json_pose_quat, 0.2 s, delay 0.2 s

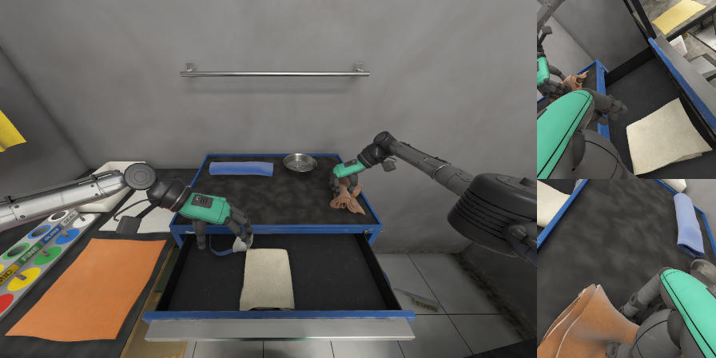R 593 -261 134, -8 0 -100, 20 98 -2, 16, tips 16 18 125, 22 49 125, 6 48 126, -13 49 123, -28 76 109. L 348 106 200, -7 -15 -99, -7 99 -14, 95, tips 15 8 124, 21 -102 125, 4 -102 126, -13 -102 121, -28 -100 105. Base. Head 0 36. Camera 99 0 580, 79 0 -61, 0 -100 0
{"right": {"position": [0.593, -0.261, 0.134], "rotation": [0.041, -0.101, -0.994, 0.004], "gripper": 0.016, "thumb": [0.016, 0.018, 0.125], "index": [0.022, 0.049, 0.125], "middle": [0.006, 0.048, 0.126], "ring": [-0.013, 0.049, 0.123], "little": [-0.028, 0.076, 0.109]}, "left": {"position": [0.348, 0.106, 0.200], "rotation": [0.039, 0.035, -0.996, 0.072], "gripper": 0.095, "thumb": [0.015, 0.008, 0.124], "index": [0.021, -0.102, 0.125], "middle": [0.004, -0.102, 0.126], "ring": [-0.013, -0.102, 0.121], "little": [-0.028, -0.100, 0.105]}, "base": [0.000, 0.000, 0.000], "head": [-0.001, 0.629]}

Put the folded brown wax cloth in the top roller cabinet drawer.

{"right": {"position": [0.591, -0.262, 0.137], "rotation": [0.043, -0.101, -0.994, 0.003], "gripper": 0.001, "thumb": [0.017, 0.050, 0.116], "index": [0.019, 0.033, 0.119], "middle": [0.005, 0.039, 0.121], "ring": [-0.013, 0.047, 0.122], "little": [-0.027, 0.076, 0.109]}, "left": {"position": [0.348, 0.105, 0.200], "index": [0.021, -0.101, 0.125], "middle": [0.004, -0.103, 0.125], "little": [-0.028, -0.101, 0.104]}, "head": [-0.003, 0.629]}
